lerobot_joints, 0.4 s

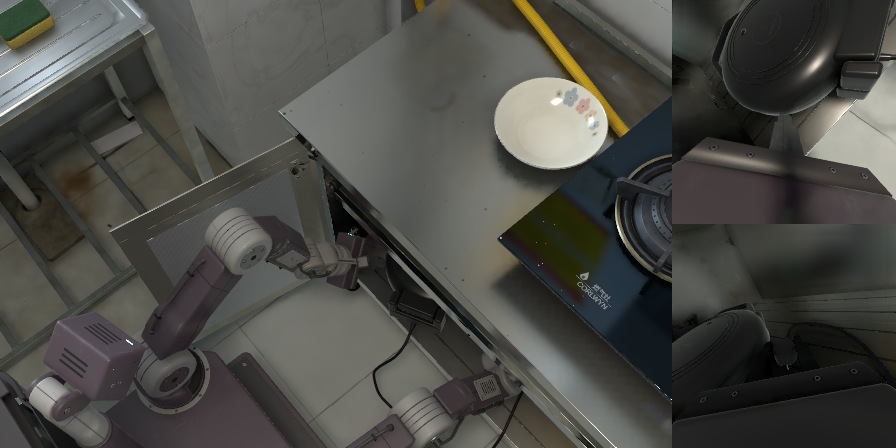R joints 4 83 53 109 45 52, 727 -59 39, 70 62 -36, 62 -77 -13, 35. L joints 1 45 116 162 20 -48, 564 167 42, 62 -10 -78, -73 -44 -53, 0. Torso joints 19. Camera 81 -485 1729, 25 41 -88, 77 -63 -8
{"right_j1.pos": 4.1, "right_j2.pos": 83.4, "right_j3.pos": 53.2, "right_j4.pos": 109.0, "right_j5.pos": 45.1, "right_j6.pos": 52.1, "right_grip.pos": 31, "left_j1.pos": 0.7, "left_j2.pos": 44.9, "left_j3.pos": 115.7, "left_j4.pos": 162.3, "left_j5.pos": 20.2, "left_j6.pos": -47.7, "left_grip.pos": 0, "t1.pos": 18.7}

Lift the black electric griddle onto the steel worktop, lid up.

{"right_j1.pos": 3.9, "right_j2.pos": 81.4, "right_j3.pos": 56.0, "right_j4.pos": 108.3, "right_j5.pos": 47.0, "right_j6.pos": 52.0, "right_grip.pos": 23, "left_j1.pos": 0.1, "left_j2.pos": 43.7, "left_j3.pos": 116.0, "left_j4.pos": 161.2, "left_j5.pos": 20.5, "left_j6.pos": -46.4, "left_grip.pos": 0, "t1.pos": 19.0}
